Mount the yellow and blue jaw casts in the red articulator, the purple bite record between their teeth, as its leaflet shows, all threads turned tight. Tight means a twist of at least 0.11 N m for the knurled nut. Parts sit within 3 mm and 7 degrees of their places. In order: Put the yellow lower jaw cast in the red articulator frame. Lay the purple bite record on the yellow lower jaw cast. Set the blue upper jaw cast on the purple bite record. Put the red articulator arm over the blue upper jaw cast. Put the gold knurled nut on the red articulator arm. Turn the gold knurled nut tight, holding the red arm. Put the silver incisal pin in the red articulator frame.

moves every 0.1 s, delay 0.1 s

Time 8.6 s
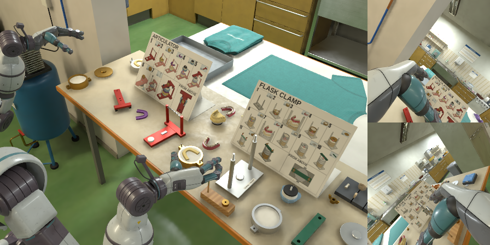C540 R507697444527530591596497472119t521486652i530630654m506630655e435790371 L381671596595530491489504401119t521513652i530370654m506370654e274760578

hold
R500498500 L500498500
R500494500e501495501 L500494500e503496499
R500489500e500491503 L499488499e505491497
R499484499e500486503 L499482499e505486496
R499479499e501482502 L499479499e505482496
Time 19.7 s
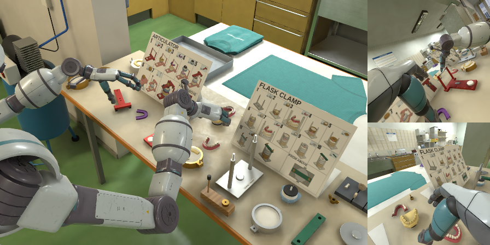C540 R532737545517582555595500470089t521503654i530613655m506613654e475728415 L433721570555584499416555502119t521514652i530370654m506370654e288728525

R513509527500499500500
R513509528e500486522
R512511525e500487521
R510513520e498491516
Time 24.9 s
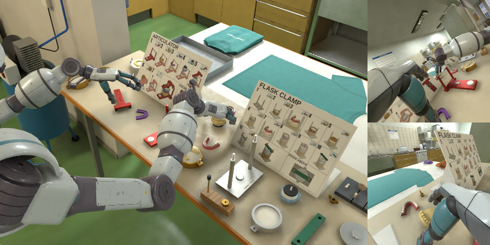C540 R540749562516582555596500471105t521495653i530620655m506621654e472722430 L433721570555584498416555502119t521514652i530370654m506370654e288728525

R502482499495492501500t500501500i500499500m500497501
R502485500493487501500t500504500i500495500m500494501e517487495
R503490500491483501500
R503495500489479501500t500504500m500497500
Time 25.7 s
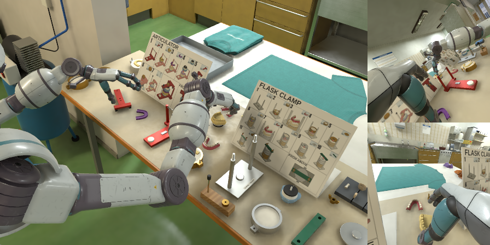C540 R540740562497593538599499512093t522501653i530615655m506615655e483712428 L433721570555584499416555502119t521514652i530370654m506370654e288728525

R502496501488476496500
R501496501488476495500i500501500m500501500e513479503
R500496502489476495500e512479503
R501496501490476494500t500501500
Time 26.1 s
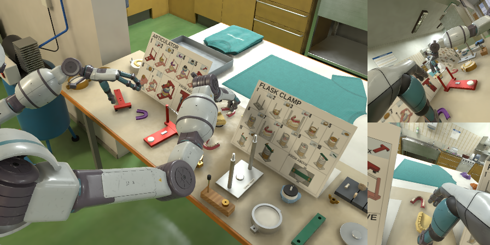C540 R540738561492598519589499545095t521500653i530615655m506615654e489704429 L433721570555584499416555502119t521514652i530370654m506370654e288728525

R500497501490476493500
R500497500491477492500
R499496501492477491500
R499497500493477490500
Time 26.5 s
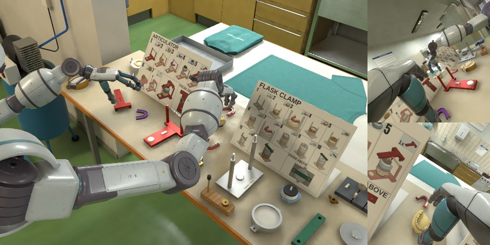C540 R541737561499600502569499572094t522501653i530615655m506616654e492697431 L433721570555584499416555502119t521514652i530370654m506370654e288728525

R498497500493476490500
R498497499494477490500
R499497499495478490500
R499498498497478489500
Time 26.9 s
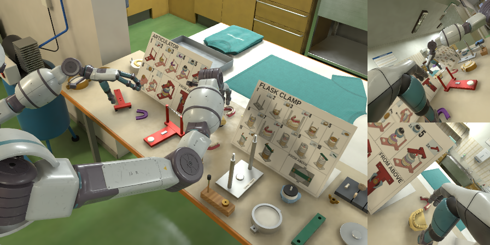C540 R541736561514599494542499591094t522501653i530615655m506616654e494693430 L433721570555584498416555502119t521514652i530370654m506370654e288728525

R499498498497479489500
R498498498498481491500e508496490
R499498499499484493500
R500499498499489495500
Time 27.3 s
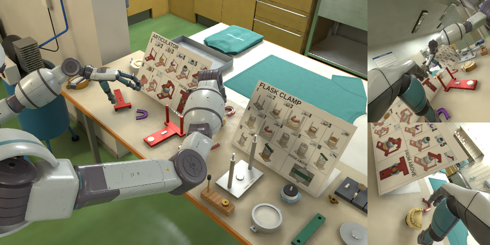C540 R541735560531595496513500599094t522501653i530615655m506616654e497692427 L433721570555584498416555502119t521514652i530370654m506370654e288728525

R499499499500493497500
hold
hold
hold
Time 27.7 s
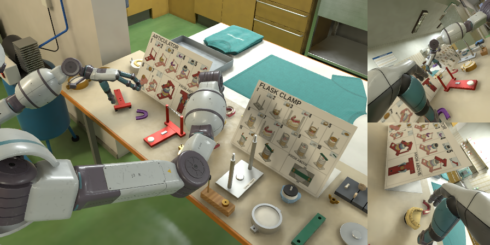C540 R541734560536593500501500600094t522501653i530615655m506616654e498692424 L433721570555584498416555502119t521514652i530370654m506370654e288728525

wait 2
R500504501
R500508502500499500500
R499515504500498500500
R499519505500498500500
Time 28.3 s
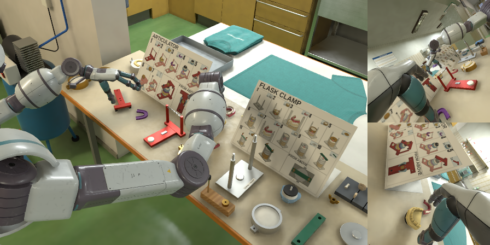C540 R541736560536593500501500600094t522501653i530615655m506616654e498693425 L433721570555584499416555502119t521514652i530370654m506370654e288728525

R498525505500498500500
R499526504500498499500
R499523502
R500518501
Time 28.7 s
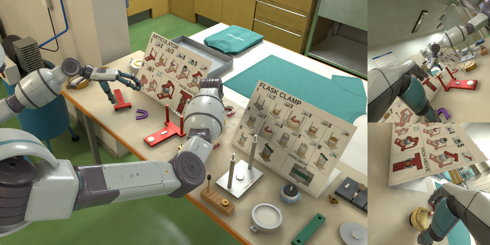C540 R540745562536593501498500600094t522501653i530615655m506616654e495696427 L433721570555584499416555502119t521514652i530370654m506370654e288728525

R500513500
R500510500
hold
hold
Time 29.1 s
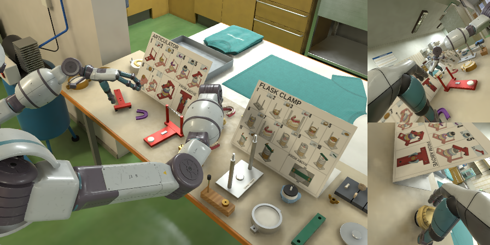C540 R541751562536593501498500600094t522501653i530615655m506616654e493698427 L433721570555584499416555502119t521514652i530370654m506370654e288728525

hold
Rt500503500i500497500m500497500
Rt500506500i500493500m500493500
Rt500509500i500490500m500490500
Rt500511500i500490500m500489500
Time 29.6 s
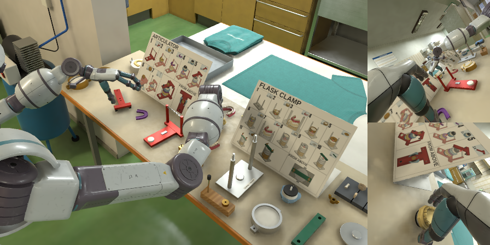C540 R540751562537593501498500600088t522504653i530612655m506613654e493698427 L433721570555584498416555502119t521514652i530370654m506370654e288728525

Rt500511500i500490500m500489500
Rt500504500i500489500m500489500
Rt500495500i500489500m500489500
Rt500502500i500499500m500500499
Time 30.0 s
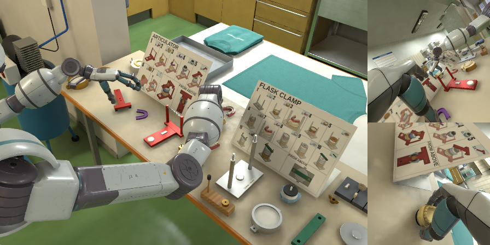C540 R540751562537593501498500600066t522513653i530600655m506600655e493698427 L433721570555584498416555502119t521514652i530370654m506370654e288728525

Rt500513499i500499499m500502499
Rt501523498i500497499m500501499
Ri500492499m500497499
Rt501518498i499487499m500491499
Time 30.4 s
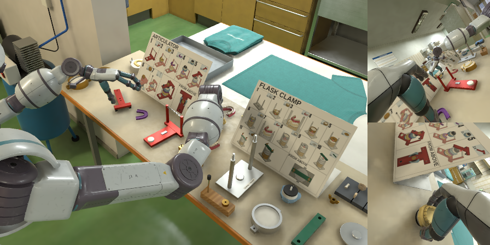C540 R540751562536593501498500600065t522515653i530600654m506600654e493698427 L433721570555584498416555502119t521514652i530370654m506370654e288728525

Ri499486499
hold
Rt500518498
hold
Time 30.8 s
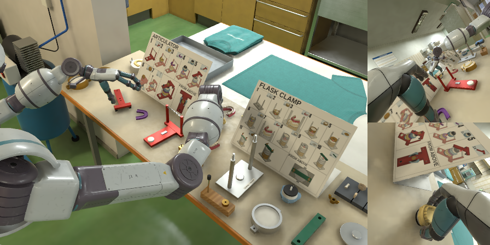C540 R540751562536593501498500600063t522515653i530599655m505599654e493698427 L433721570555584498416555502119t521514652i530370654m506370654e288728525

hold
Lm500501500
Li497500500m500518500
Li494500500m500549485
Li493500499m502566457
Li495500499m503553443
Lm503525456
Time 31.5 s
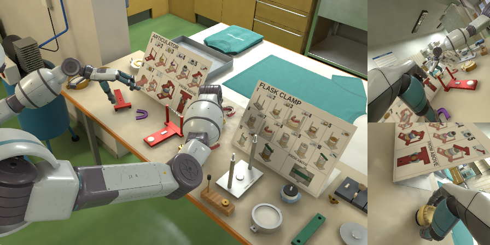C540 R540751562536593501498500600063t522515653i530599655m505599654e493698427 L433721570555584498416555502098t521514652i524371653m506421637e288728525

Lm501507480
Lm500501494
hold
Lm500500499
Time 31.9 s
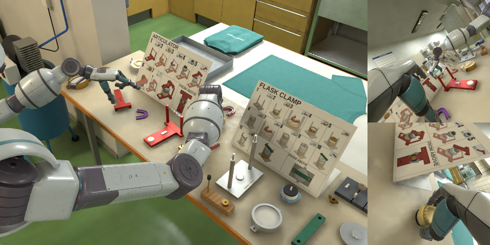C540 R540751562536593501498500600063t522515653i530599655m505599654e493698427 L433721570555584498416555502085t521514652i522371653m508446593e288728525

hold
hold
hold
hold
hold
hold
Rt499518498
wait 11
R500497500 L500499500t500498501i499509502
R500493499 Lt500495501i499513502
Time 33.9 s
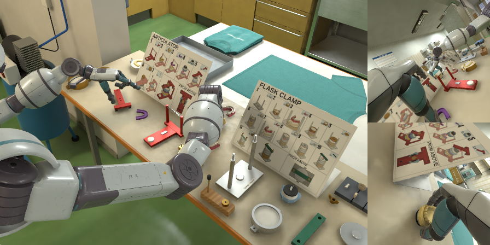C540 R540751562536593501498500600063t522515653i530598655m505599654e493698427 L433721570555584498416555502085t521514652i522371653m508446593e288728525

R499486495500499500500 Lt500492501i500514501
R497480490 Lt500489501i500512500
R493475481500497500500e515496476 Lt500488501i500510500
R489472474500496501500 Li500510497
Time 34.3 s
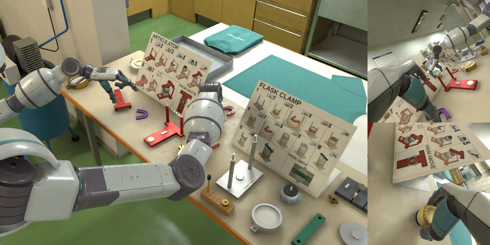C540 R540746561537593501497500600063t521515653i530598655m505599654e495697425 L433721571555584498416555502069t522506654i522387654m508446593e288728525

R484470469500495501500 Lt500495499i501511492
R478468469500495501500 Lt500494499i502510486
R474466471499495501500 Lt500491500i501504492
R470464474499495501500 Lt500492498i501503492
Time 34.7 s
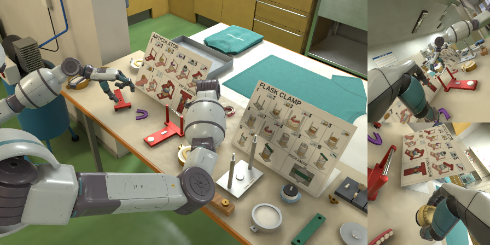C540 R533734549537593505490499600063t521515653i530598655m505599654e502697411 L433721570555584498416555502051t522495654i523403646m508446593e288728525

R467464476499494501500 Lt500490492i501503494
R464465478499494501500e510491481 L500500500t502489484
R461467480499494501500e508490486 Lt502488487i500502500
R459470482499494501500e506492490 Lt500488499i501509497m500500497
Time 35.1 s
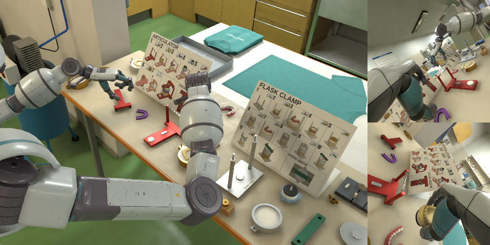C540 R520720540536593507483499598063t521515653i530598655m505599654e506695401 L433721570555584498416555502035t523482646i524407637m508446593e288728525

R455476486499494501500e503496495 Lt499502500i500500499m500500499
R453484489499494501500e501499498 Lt500501495i500498500
R451495493499494501500 Lt501503493i499495501m500500502
R452506496499495500500 Lm500500501
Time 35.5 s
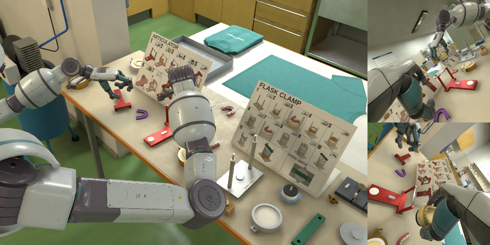C540 R503710534535593510474499597063t521515653i530598655m505599654e508693398 L433721570555584498416555502029t523476640i524409636m509446592e288728525

R455520501499494500500 Lt500501497
R460531505500494501500
R468541508500494501500 Lt500500499
R474545509500494501500
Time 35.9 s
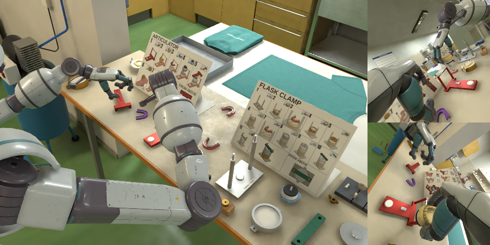C540 R484717534535593512467500594063t521515653i530598655m505599654e505698399 L433721570555584498416555502030t524477634i524407636m508446593e288727525

R481543509500495500500
R485539508500496500500
R490528506
R494519504
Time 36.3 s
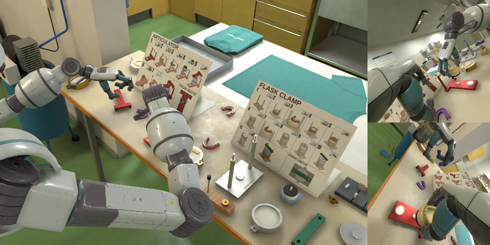C540 R476735538533593514460500592063t521515653i530598655m505599654e499707401 L433721570555584499416555502030t524477634i524407636m508446593e288727525

R498508502500499500500
hold
hold
hold
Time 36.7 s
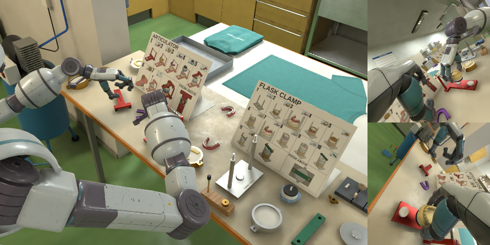C540 R474740539533593515459500591063t521515653i530598655m505599654e498709401 L433721570555584499416555502030t524477634i524407636m508446593e288727525

hold
R500500500
R501502501
R502503502
R503503503500500501500
R503503503
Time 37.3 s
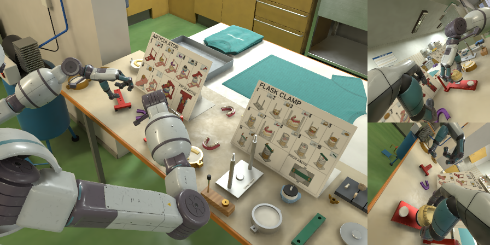C540 R475740539533593515459500591063t521515653i530598655m505599654e497709401 L433721570555584498416555502030t524477634i524407636m508446593e288727525

R503504503
R502504503
R502503503
R502503502
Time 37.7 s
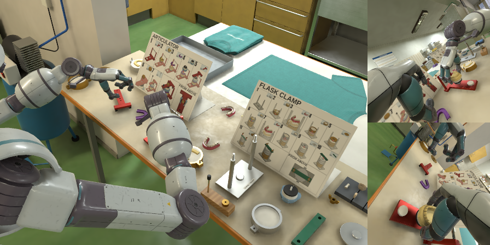C540 R476742540532594515459500591063t521515653i530598655m505599654e497710402 L433721570555584498416555502030t524477634i524407636m508446593e288727525

R503503502501500501500
R503504503
R503504503
R501504502
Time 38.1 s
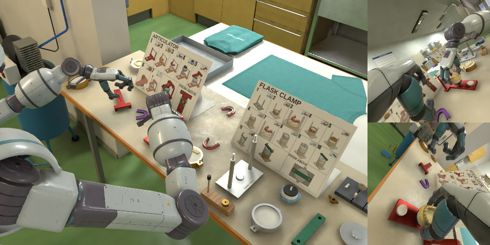C540 R477744542531594515459499591063t521515653i530598655m505599654e497710402 L433721570555584498416555502030t524477634i524407636m508446593e288727525

R500504500e502498500
R500505500
R500505500
R499505500
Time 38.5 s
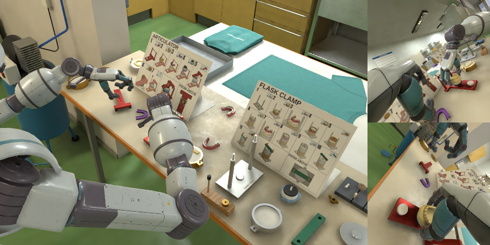C540 R477746542532594515459499591063t521515653i530598655m505599654e497710402 L433721570555584498416555502030t524477634i524407636m508446593e288728525

R500504500
R500504500
R500502500
R500500500
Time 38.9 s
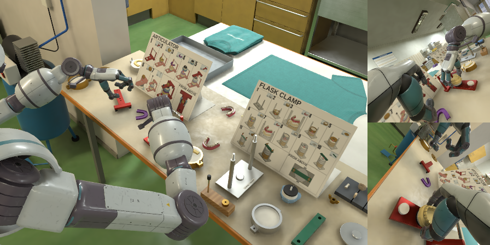C540 R477747542531594516459499591063t521515653i530598655m505599654e496711402 L433721570555584499416555502030t524477634i524407636m508446593e288728525

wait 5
Rt501511499i499493499m501496499
Rt500502500i500499500m500499500
Rt500499500i500501500m500501500
hold
Rt500499500i500501500m500501500
Ri500501500m500501500
Rt500496500i500504500m500504500
Rt500494500i500509500m500507500
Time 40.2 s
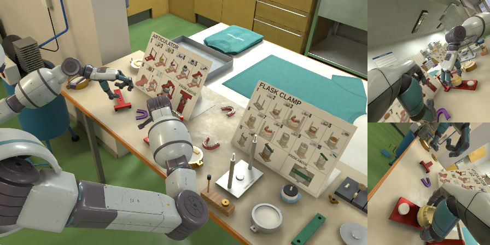C540 R477747542531594516459499591068t521512653i530600655m505601655e496711402 L433721570555584498416555502030t524477634i524407636m508446593e288728525

Rt501496500i500506500m501505500
Rt501500500
hold
hold
R500497500 L501501500500498501500t500499499i500501499
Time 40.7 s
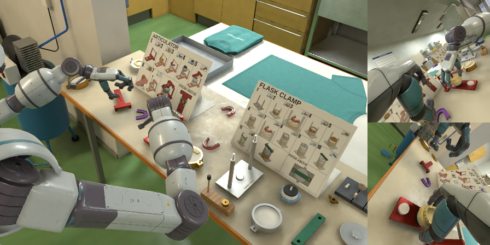C540 R477747542531594516459499591078t521508653i530607655m506606655e496711402 L433721570555584498416555502030t524477634i524407636m508446593e288728525

R500493500 L501502500500495502500t500496499i501504499
R498487499 L502505499500490503500t500493499i501507499
R496483497 L504507498500486504500t500497500i500504500
R494479493500500501500 L506509497499482506500t500496500i500505500
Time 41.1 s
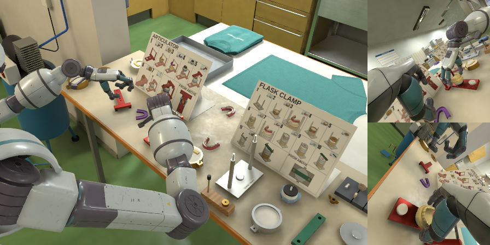C540 R477745542531594515459499591078t521509653i530607655m506606655e497710402 L434722571552585502415552496024t524473633i525411635m508446593e287728525

R494477489500501502500 L507509497499479507500i500504500e517521484
R497477482502503504500 L507510497499477507500e527529478
R503479476504506506500t500499500i500501500m500502500 L508511498499476507500t500498500
R511482468507509509500t500495500i500505500m500505500 L508511498498476507500t500501500i500502500
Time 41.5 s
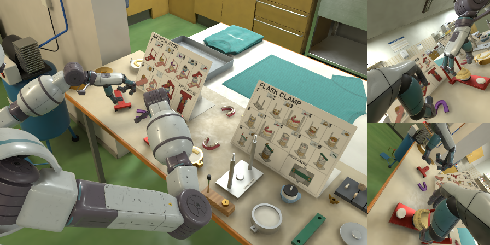C540 R475735538529594516460496592078t521509653i530607655m506606655e499708399 L436726570543589513415545471018t524469633i525416635m508446593e293735519

R517482464509512511500t500492500i500508500m500508500 L508510499497476507500t501496498i501506498m500500497
R521484461511513512500m500507500 L508510499497476507500t500499500i500499500m500500501
R523485460512513512500 L508510499497475507500t500499500i500498500m500500501
R524487459513514511500 L507511499496475506500t500500501
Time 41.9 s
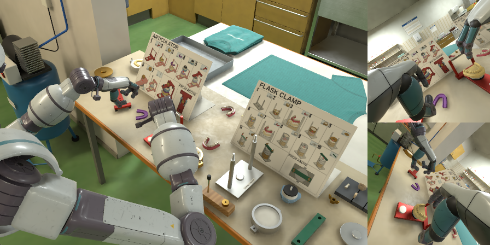C540 R480728524519595524476481595091t521502653i530614655m506614655e500711380 L438730570529593520426536443013t524467632i526420634m509446591e309746510

R524488458513514511500 L507511500495475506500
R522490457514514510500 L507513500494475506500
R522491458515513508500 L507512500494475506500
R520494461513512507500 L506513500494475505500
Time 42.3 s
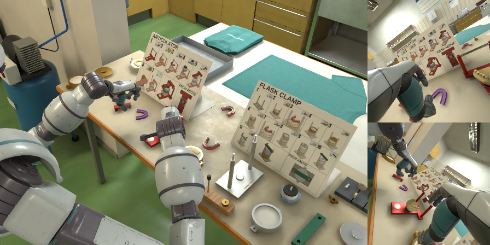C540 R489722508511591539499461592094t521501653i530615655m506615655e497715354 L440735571515597520448525418015t524466633i526417635m508446593e327752503

R518495466511510506500 L505513500494475505500
R513498476508507504500 L505513501493475504500e538498495
R509500486505504501500 L505513501493475503500e529493507
R504501494 L504513502493475502500e527492506
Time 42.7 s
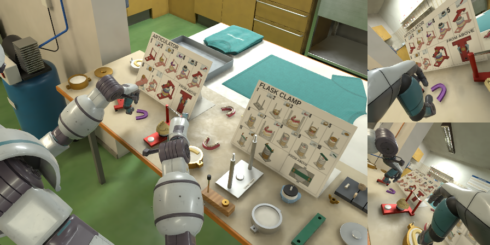C540 R496720494510585552515447584094t521501653i530615655m506615655e489716334 L442740570505599514478514403015t524466633i526417635m508446593e344753498

L503514502493476502500e531495498
R500500500 L503513501493479501500e531497492
L503512500494482501500e526497493
L502509500496487500500
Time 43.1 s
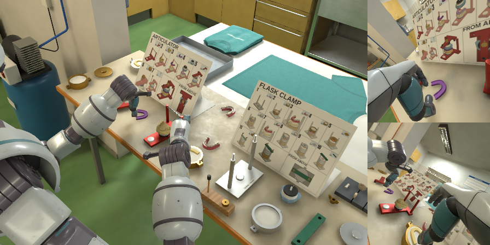C540 R497720493511584553516446583094t521501653i530615655m506615655e488716331 L443746571501600504511504401015t524466633i526417635m508446593e355751498

L501506501498491500500
hold
hold
hold
